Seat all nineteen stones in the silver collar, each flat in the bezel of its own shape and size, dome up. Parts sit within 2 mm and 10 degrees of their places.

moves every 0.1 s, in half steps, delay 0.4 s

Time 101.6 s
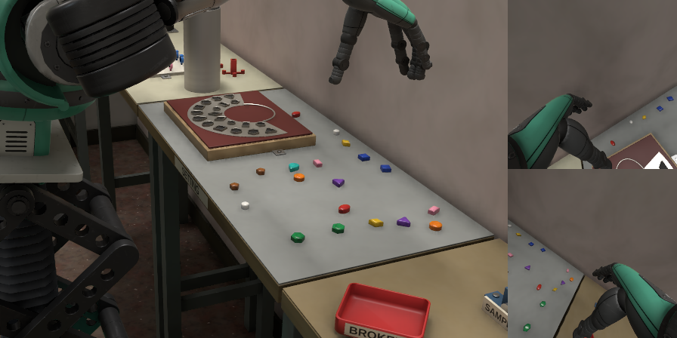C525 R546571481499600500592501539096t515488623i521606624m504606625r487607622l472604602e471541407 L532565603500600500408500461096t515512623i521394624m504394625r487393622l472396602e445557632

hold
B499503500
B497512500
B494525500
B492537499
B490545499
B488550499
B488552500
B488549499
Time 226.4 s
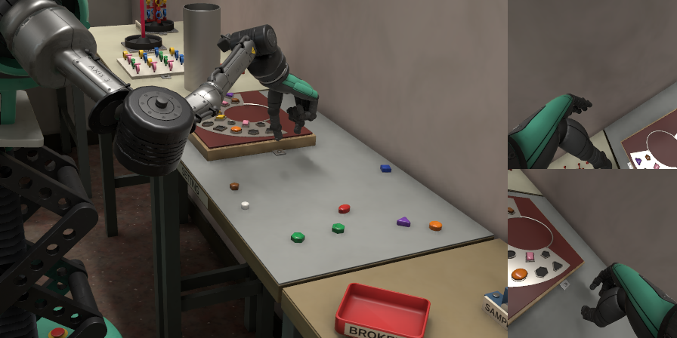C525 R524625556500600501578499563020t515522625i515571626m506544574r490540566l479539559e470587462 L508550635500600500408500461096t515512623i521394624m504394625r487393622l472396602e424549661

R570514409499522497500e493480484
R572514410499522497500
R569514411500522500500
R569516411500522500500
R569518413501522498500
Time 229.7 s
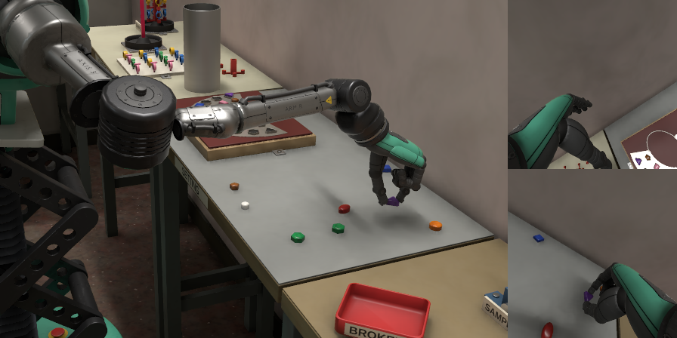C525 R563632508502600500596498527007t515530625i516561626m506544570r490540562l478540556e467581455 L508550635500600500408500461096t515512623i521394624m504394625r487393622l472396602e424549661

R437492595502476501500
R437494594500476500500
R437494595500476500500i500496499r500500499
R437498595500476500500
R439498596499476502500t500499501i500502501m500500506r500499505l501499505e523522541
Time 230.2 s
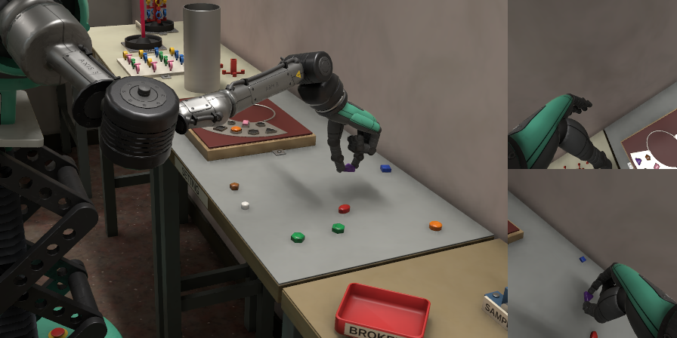C525 R548629530502600500589499545007t515530625i516561626m507544569r490541561l478541555e468582457 L508550635500600500408500461096t515512623i521394624m504394625r488393622l472396602e424549661

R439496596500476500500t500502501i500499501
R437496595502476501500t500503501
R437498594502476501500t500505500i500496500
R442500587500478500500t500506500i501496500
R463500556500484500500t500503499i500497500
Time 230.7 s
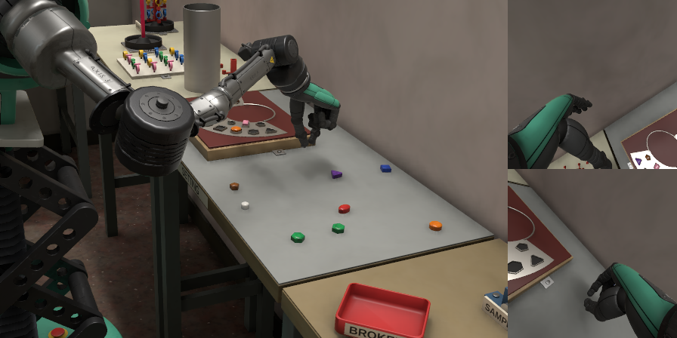C525 R531628556502600501577498564000t515536624i516556624m507544570r490540562l478540556e472588465 L508550635500600500408500461096t515512623i521394624m504394625r487393622l472396602e424549661

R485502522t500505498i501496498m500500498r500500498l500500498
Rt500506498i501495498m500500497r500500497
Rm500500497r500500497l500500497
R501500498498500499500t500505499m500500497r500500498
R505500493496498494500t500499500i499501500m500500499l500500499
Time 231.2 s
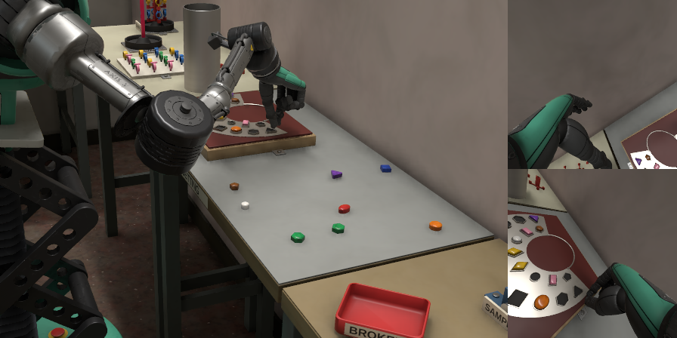C525 R516627578501600501563498578000t515541625i517553626m507544574r490540566l479539560e476594478 L508550635500600500408500461096t515512623i521394624m504394625r488393622l472396602e424549661

R511500483492496488500t500488501i499511501m500499502r500500502l500500501
R521502469486496482500t500482500i498517500m500499504l500500502
R526506461482494476500t500483500i499516500m500500502
R529508458479492472500m500500501r500500502
R530510456479492472500l500500501
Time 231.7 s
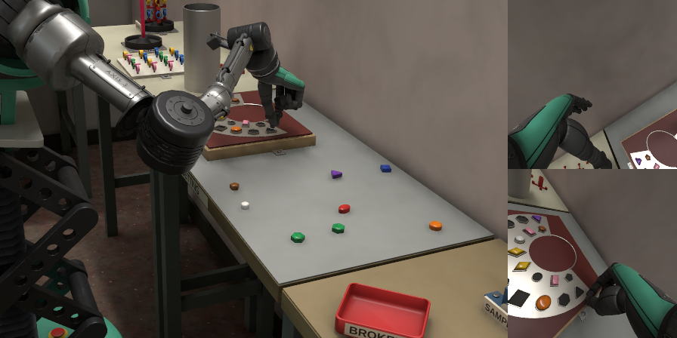C525 R517628578502600500562499578000t515541624i517553625m507544570r490540563l479540557e476594478 L508550635500600500408500461096t515512623i521394624m504394625r487393622l472396602e424549661

R529510458479492472500i500501500
R528512455479492470500
R528512455480492469500
R529514453482494469500
R531514454481494471500
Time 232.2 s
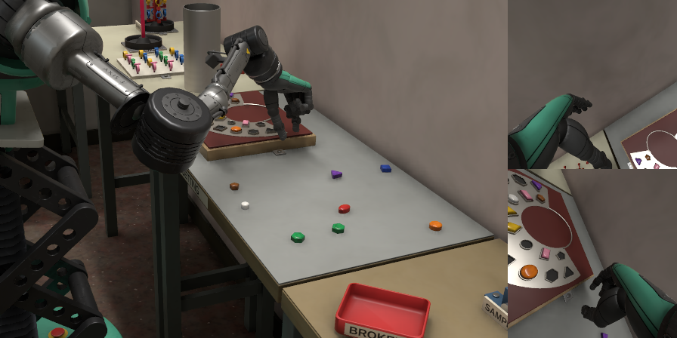C525 R524629568523596486557499582019t515523624i515571626m507543574r490540566l478540559e476591473 L508550635500600500408500461096t515512623i521394624m504394625r487393622l472396602e424549661

R531516454481494471500
R530518456482492469500
R527520459484492470500
R521520468487494478500
R516518476491496484500
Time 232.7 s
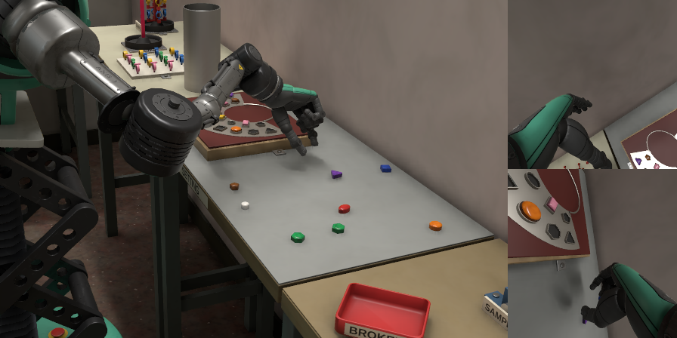C525 R533632556548583473551499586020t515522624i515571626m507543574r490540566l478540559e472589467 L508550635500600500408500461096t515512623i521394624m504394625r487393622l472396602e424549661

R509510488495498491500
hold
hold
R500500500
hold
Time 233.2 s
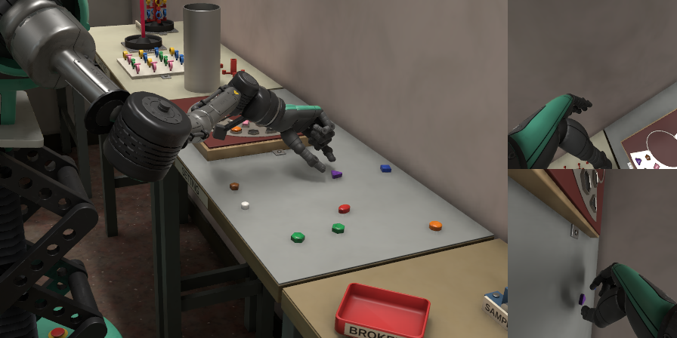C525 R540636547565568467546499589020t515522624i515571626m507543574r490540566l478540559e469589462 L508550635500600500408500461096t515512623i521394624m504394625r487393622l472396602e424549661

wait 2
R503502499
R505506498
R508508497
R505506498
R503502499
hold
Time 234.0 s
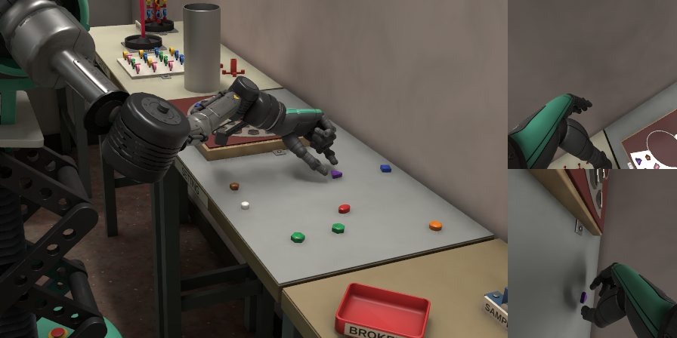C525 R541637546567566466546499589020t515522624i515571626m507543574r490540566l478540559e469589462 L508550635500600500408500461096t515512623i521394624m504394625r487393622l472396602e424549661

hold
R506504496t500506500i500494500
R511510494
R510512495i500494500
R503508499t500505500i500494500
Rt500504500i500494500
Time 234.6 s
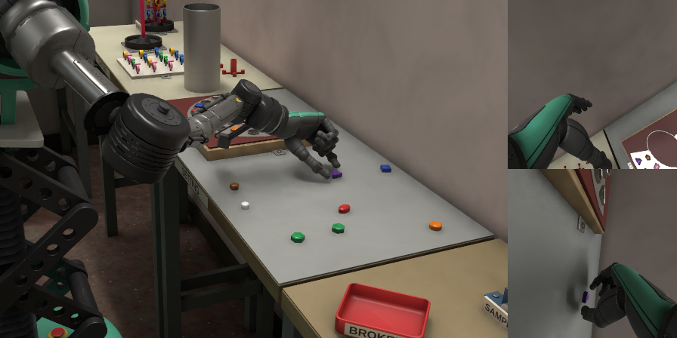C525 R542638546567566466546499589020t515522624i515571626m507543574r490540566l478540559e469589462 L508550635500600500408500461096t515512623i521394624m504394625r487393622l472396602e424549661

Rt500505500i500494500
R500500500t501501500i500497500
Rt501505498i501494498m500500499r500501499l501500499
R500500500502502501500m500500497r500500497l501500498
R500498500504500506500t501508498i501493498
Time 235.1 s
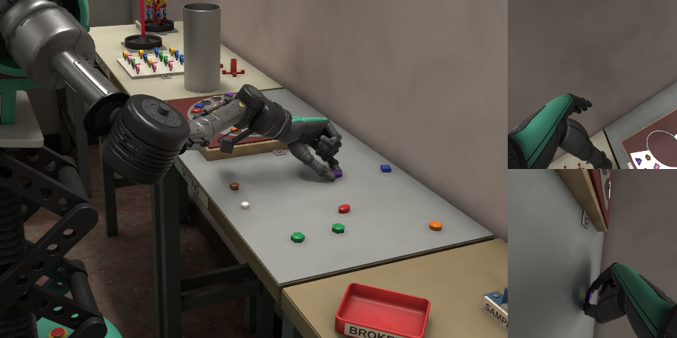C525 R543640545567566466546499589008t514529625i515562626m507543574r490540566l478540559e469590462 L508550635500600500408500461096t515512623i521394624m504394625r487393622l472396602e424549661

R500494500506500511500t501507499i501494499m500500497r500500497l500500497e506484496
R499492502510500519500
R497490501514500525500m500500498r500501498
R497488501516500530500
R497488501516498530500
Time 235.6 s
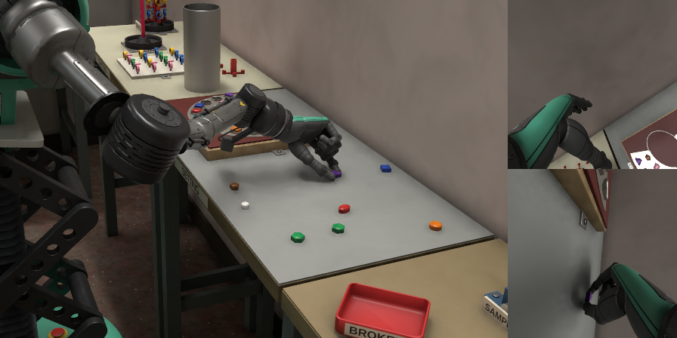C525 R543640545566568467546499589007t514530624i515561626m507543571r490540564l479540558e469590462 L508550635500600500408500461096t515512623i521394624m504394625r487393622l472396602e424549661

R499490502516498530500
R499492502516500530500
R499490502516500530500
R497492503516498530500
R499492502516498530500
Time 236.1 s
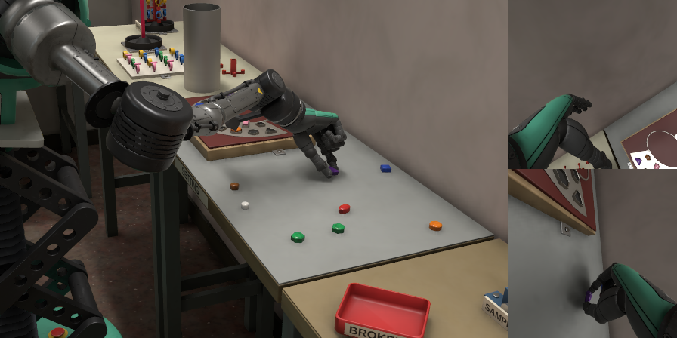C525 R542639546548584476546499589007t514530625i516561626m507544569r490541562l479540556e470585461 L508550635500600500408500461096t515512623i521394624m504394625r487393622l472396602e424549661

R499494502516500530500
R499494502516500530500
R497496501515500532500
R499494502515500532500
R499494502516500530500
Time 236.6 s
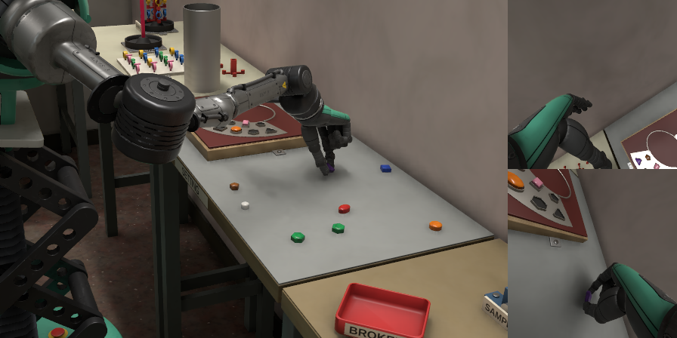C525 R541637546527596488546499589007t514530625i516561626m507544569r490541562l479540556e471582461 L508550635500600500408500461096t515512623i521394624m504394625r488393622l472396602e424549661

R499496502516498530500
R497498501516498530500
R499496502516500530500
R499498502516500530500
R499498502516500530500
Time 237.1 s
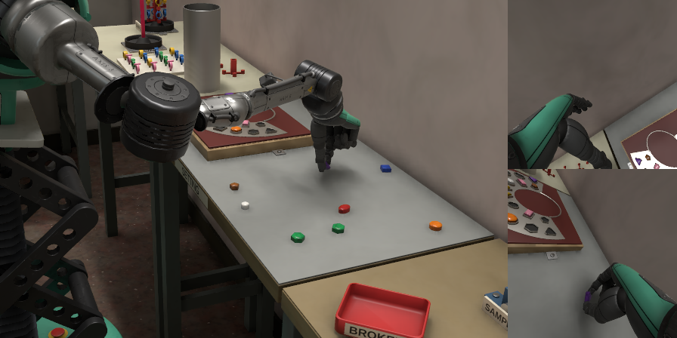C525 R540636548500600501546499589007t514530625i516561626m507543569r490541562l479540556e473582463 L508550635500600500408500461096t515512623i521394624m504394625r487393622l472396602e424549661

R499498502516498530500
R499498502516498530500
R499500502514500529500
R497502501514500529500
R499504502513500527500
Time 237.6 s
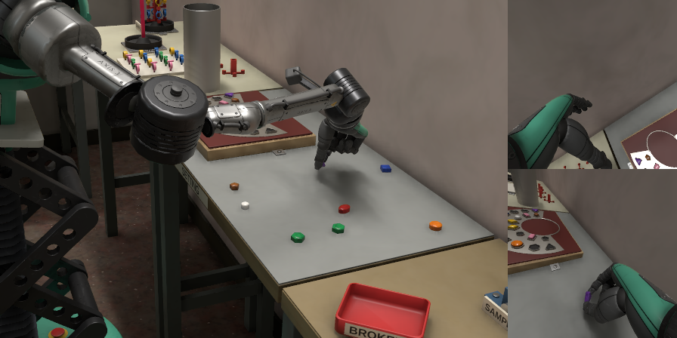C525 R538636549471594516546499589007t514530625i516561626m507543569r490541562l479540556e476585468 L508550635500600500408500461096t515512623i521394624m504394625r487393622l472396602e424549661

R499506502511500521500
R499508502509500516500
R498512499
R500514500
R500514500
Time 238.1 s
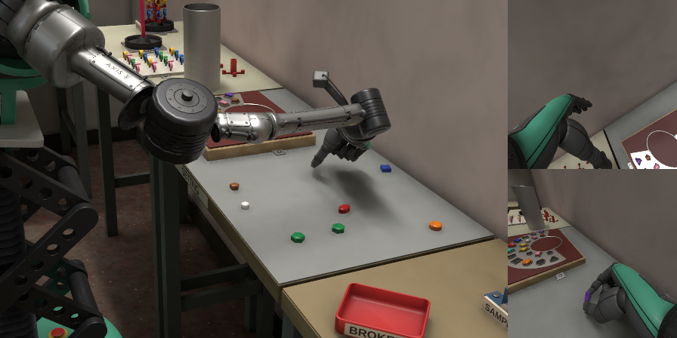C525 R537636550449581528546499589007t514530625i516561626m507543569r490541562l479540556e478588476 L508550635500600500408500461096t515512623i521394624m504394625r487393622l472396602e424549661

R500510500
hold
hold
hold
Rt500503499i500497499
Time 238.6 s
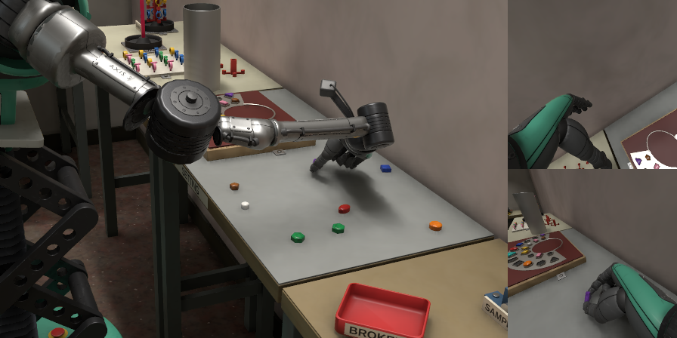C525 R537639550445578530546499589007t514530625i516561626m507543569r490541562l479540556e479590480 L508550635500600500408500461096t515512623i521394624m504394625r487393622l472396602e424549661

Rt500499500i500499500
Ri500501500
Rt500499500i500502500
Rt500498500i500503500
Rt500497500i499503500
Rt500493500i499509500m500500502r500500502l500500502
